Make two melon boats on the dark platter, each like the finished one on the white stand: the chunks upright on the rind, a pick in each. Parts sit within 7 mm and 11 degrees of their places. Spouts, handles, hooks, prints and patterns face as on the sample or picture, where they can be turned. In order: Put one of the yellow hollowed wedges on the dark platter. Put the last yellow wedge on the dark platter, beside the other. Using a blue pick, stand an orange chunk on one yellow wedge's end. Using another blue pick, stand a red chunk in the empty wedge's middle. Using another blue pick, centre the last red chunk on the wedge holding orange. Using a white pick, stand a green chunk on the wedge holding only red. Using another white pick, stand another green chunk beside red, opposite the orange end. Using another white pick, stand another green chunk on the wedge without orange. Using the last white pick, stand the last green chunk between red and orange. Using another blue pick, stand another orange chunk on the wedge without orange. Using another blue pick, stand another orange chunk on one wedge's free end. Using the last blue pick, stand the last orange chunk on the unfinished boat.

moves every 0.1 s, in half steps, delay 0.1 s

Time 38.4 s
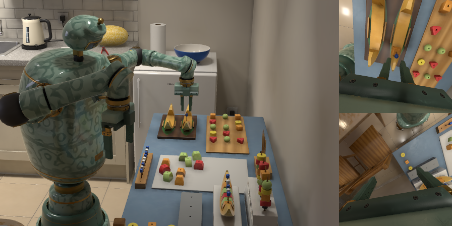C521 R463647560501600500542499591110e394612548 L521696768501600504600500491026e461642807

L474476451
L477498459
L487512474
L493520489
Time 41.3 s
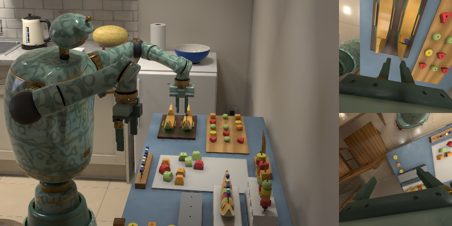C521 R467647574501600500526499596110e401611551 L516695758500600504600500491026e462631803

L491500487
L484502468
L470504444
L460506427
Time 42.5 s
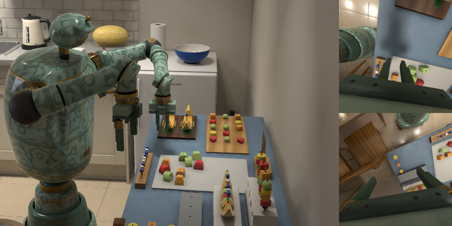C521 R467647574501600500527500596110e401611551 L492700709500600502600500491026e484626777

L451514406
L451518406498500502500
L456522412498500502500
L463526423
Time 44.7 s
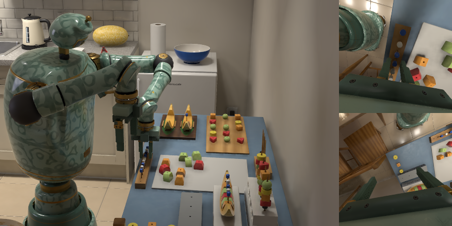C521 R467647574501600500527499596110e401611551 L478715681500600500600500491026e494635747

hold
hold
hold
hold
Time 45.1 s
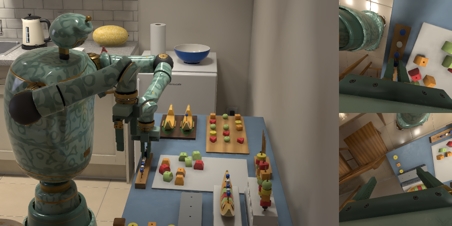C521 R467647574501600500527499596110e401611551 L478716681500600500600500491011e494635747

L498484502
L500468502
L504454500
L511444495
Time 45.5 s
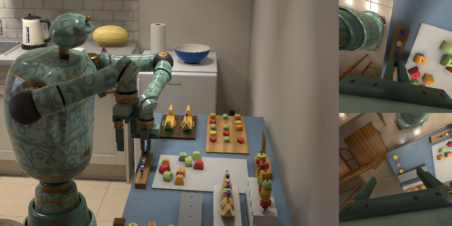C521 R467647574501600500526499596110e401611551 L478712681500600500600500491011e494632748

L530438481502502500500
L550440466502504500500
L561452457502506500500
L563472457502508500500
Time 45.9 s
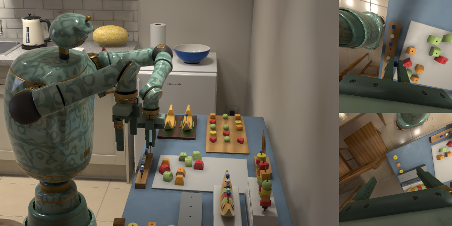C521 R467647574501600500527499596110e401611551 L485699677500600500599500490011e493624746

L552500466502508498500
L537524476500506498500
L520534486500504498500
L507530495
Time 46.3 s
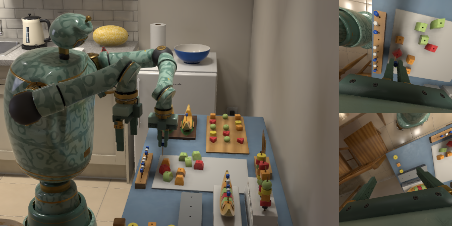C521 R467647574501600500526499596110e401611551 L497699669500600502599501484011e494627738

L500518500
hold
hold
hold
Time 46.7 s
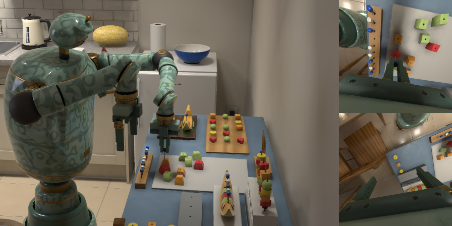C521 R467647574501600500526499596110e401611551 L497703669501600502599500483011e494629738

L500506496500502498500
L501516494498502498500
L498522496498500498500
L500524498
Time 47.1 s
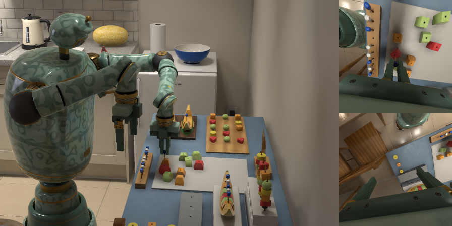C521 R467647574501600500527499596110e401611551 L497706668502600502598499483011e494631737

L500526500
L498524500
L498522500
L500518500
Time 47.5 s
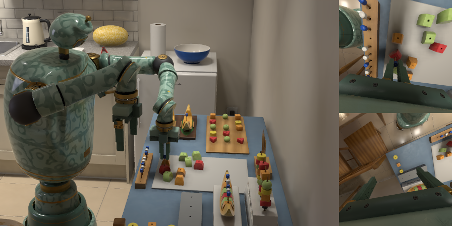C521 R467647574501600500527499596110e401611551 L497711668502600502598498483011e494634736

L500510500
hold
hold
hold
L500486502
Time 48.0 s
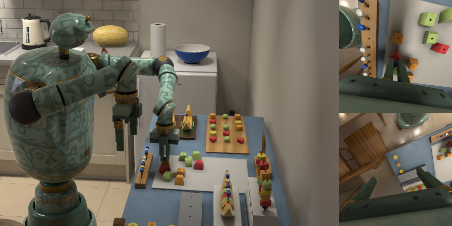C521 R467647574501600500527499596110e401611551 L497712668502600502598498483011e494635736

L499468506
L500444520500502500500
L502432538500504500500
L502436565500508500500
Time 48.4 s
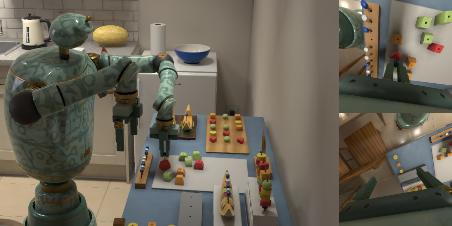C521 R467647574501600500526499596110e401611551 L497703671502600501598498482011e494628742

L504450589500510500500
L504466603500514500500
L504480607502516502500
L503488609502518502500
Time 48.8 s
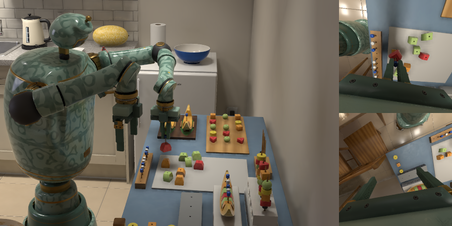C521 R467647574501600500526499596110e401611551 L498694690502600501596498473011e489624763

L504492607500520500500
L505494609500522500500
L505496609502522500500
L503496609502522500500
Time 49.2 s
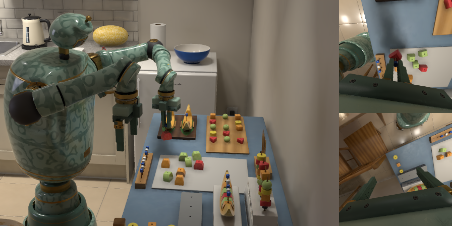C521 R467647574501600500527499596110e401611551 L499692714502600500591498459011e479628786

L504496607502522500500
L505496609502522500500
L505496609500522500500
L505496609500522500500
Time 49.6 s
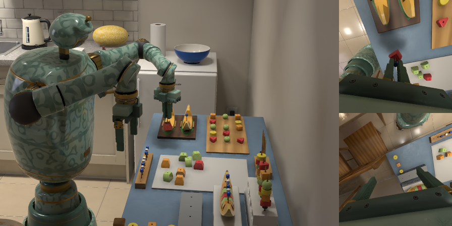C521 R467647574501600500527499596110e401611551 L500692734502600501584499446011e467631799

L505496609502522500500
L506496607502520498500
L505498609502520498500
L506504607502518500500
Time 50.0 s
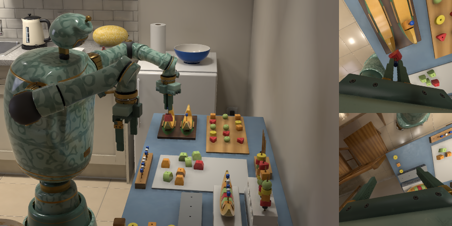C521 R467647574501600500526499596110e401611551 L501691761502600500573499432011e446635812

L506512605500514500500
L505528593500512500500
L505538577502510498500e467512506
L502538549e482512502
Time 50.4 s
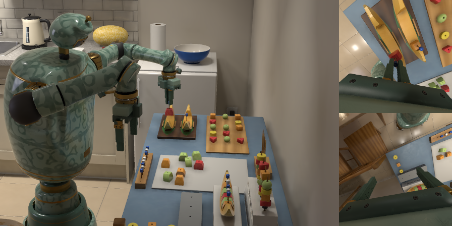C521 R467647574501600500526499596110e401611551 L502694781501600500566499425011e437637815

L502532520500502500500e494506499
L499518506500502500500e498500500
Le498502498
hold
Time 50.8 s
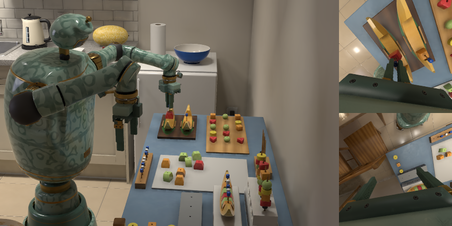C521 R467647574501600500527499596110e401611551 L502701788501600500563499423011e435638816

hold
hold
L500508500500500496500
L500518502501500494500
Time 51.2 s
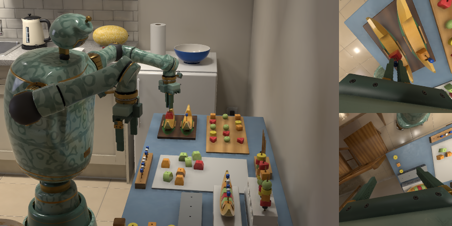C521 R467647574501600500526499596110e401611551 L502701788502600500563499423011e434639816

L498524502
L500524500
L500520500
L500512500502500500507
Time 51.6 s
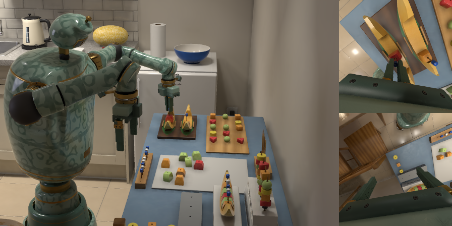C521 R467647574501600500526499596110e401611551 L502706788504600501563498423011e434639816

L498504500
L498500500
hold
hold
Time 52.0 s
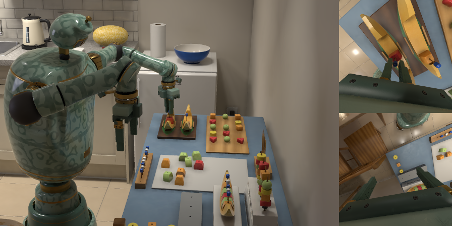C521 R467647574501600500527499596110e401611551 L502708788504600501563499423018e435639816

hold
L500484500
L498468498
L495456487
L493450473500498500507
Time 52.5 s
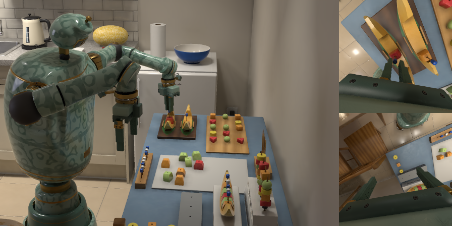C521 R467647574501600500527499596110e401611551 L502703787504600501563499423018e434639816

L486458446500496500500
L479468419500494502500
L475480406498490502500
L473488402498486502500
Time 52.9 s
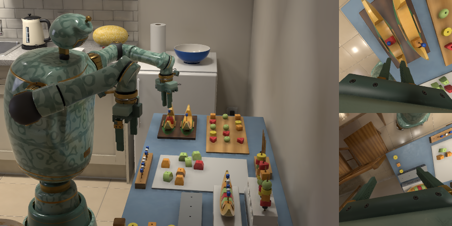C521 R467647574501600500527499596110e401611551 L498695771504600501567498426025e439637815

L473494400498482502500
L474498398498480502500
L474502396500480502500e574484466
L474504398500480504500e580482457
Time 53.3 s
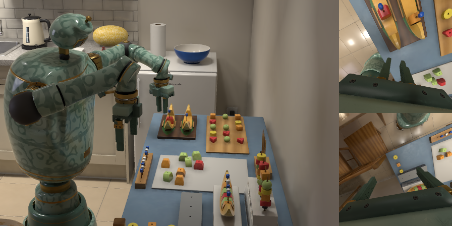C521 R467647574501600500527500596110e401611551 L493694751503600501576498435025e448636811

L473504400498480504500e578480451
L473506400498480502500
L475506400498480502500
L474508398498480502500
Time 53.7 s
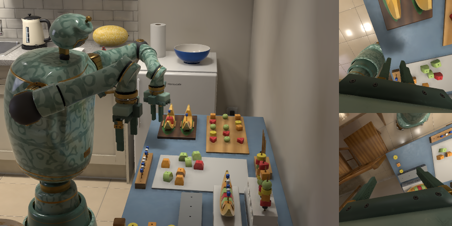C521 R467647574501600500526500596110e401611551 L488695729502600501585499447025e466631800

L474512398498478502500
L475516400498480502500
L475520400498482502500
L475524400498482502500
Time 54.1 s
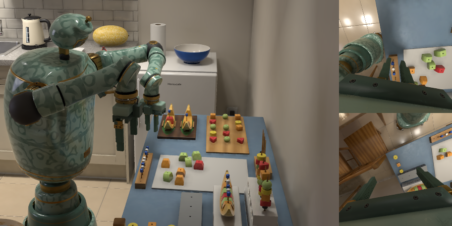C521 R467647574501600500526500596110e401611551 L482699704501600501592499462025e486629774

L478532411498486502500
L483538425498490502500
L489536452498492502500
L497530477
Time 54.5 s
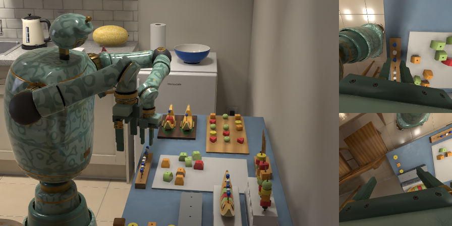C521 R467647574501600500526499596110e401611551 L478706688500600501595500470025e492632756

L499518492
hold
hold
hold
L502508504
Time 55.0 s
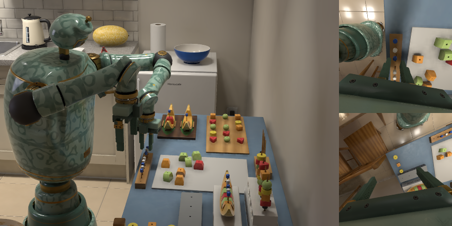C521 R467647574501600500527499596110e401611551 L478709687500600500596500470025e493634755

L502516504
L502522504
L500524502
L500520500500498498500
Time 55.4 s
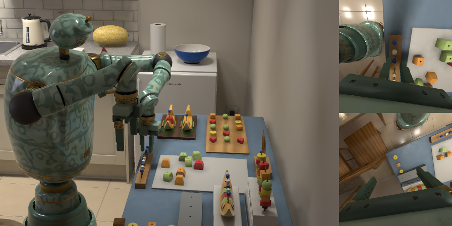C521 R467647574501600500527499596110e401611551 L479712687500600500595500470025e492636756

L500514500
hold
hold
L498500500500500500484
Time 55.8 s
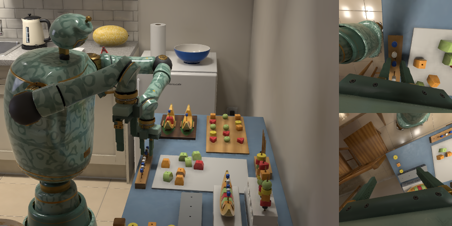C521 R467647574501600500527499596110e401611551 L479715687501600500596499471025e493639755

hold
hold
L500498500
hold
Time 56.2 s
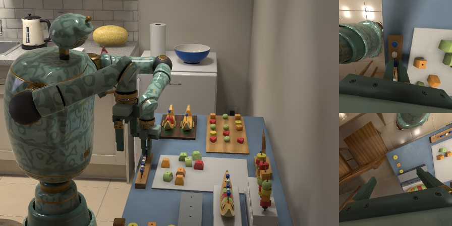C521 R467647574501600500526499596110e401611551 L479715687500600500596500471011e493639755

L500498500500500500497
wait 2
L500484502
L500466502
L504448500
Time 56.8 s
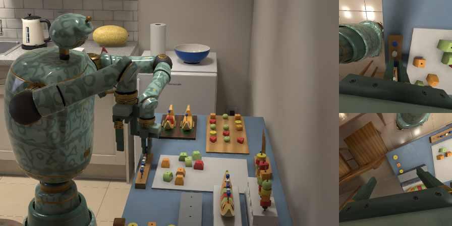C521 R467647574501600500526499596110e401611551 L479713687500600500596500471011e493638755

L512436499
L535434496
L558438489500498500500
L580456483502496500500
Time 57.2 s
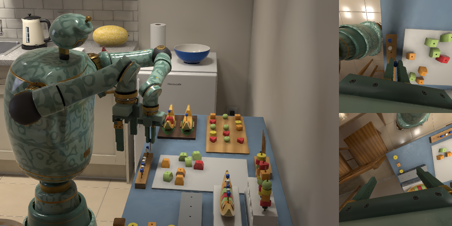C521 R467647574501600500527499596110e401611551 L486698686500600500596500472011e492627757

L595474479502494500500
L603490478500494498500
L606502476500494498500
L604508476500494498500
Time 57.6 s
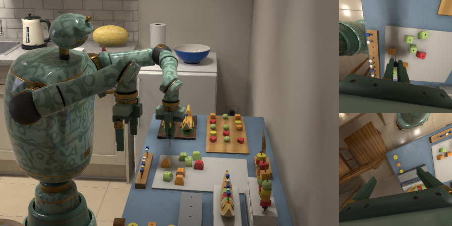C521 R467647574501600500527500596110e401611551 L508695682500600501597501476011e493628751

L603514478500494498500
L593524481502494498500
L580530483500496496500
L554532488500498496500
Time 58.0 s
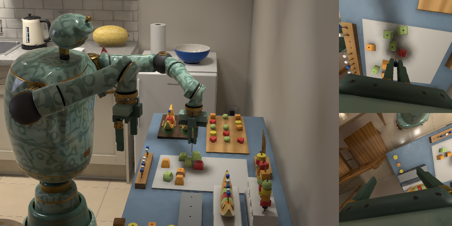C521 R467647574501600500526500596110e401611551 L528699678500600502598501480011e494634740

L529528493
L510518497
L502506500
L500500500500498498500
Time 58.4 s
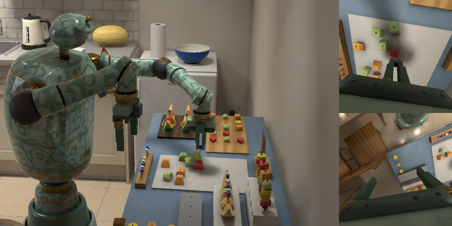C521 R467647574501600500526499596110e401611551 L532703677500600503598500480011e494637736

hold
L498500500
hold
L496506504500502500500
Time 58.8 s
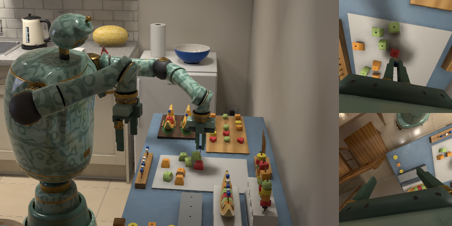C521 R467647574501600500527499596110e401611551 L532703677501600503598500481011e494637736

L493514505498502498500
L496520504
L498522502
L498524502
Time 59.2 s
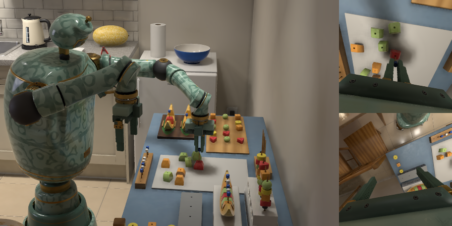C521 R467647574501600500527499596110e401611551 L531708677502600502598499480011e494639738

L500522502
L500522502
L500518500
L500512500
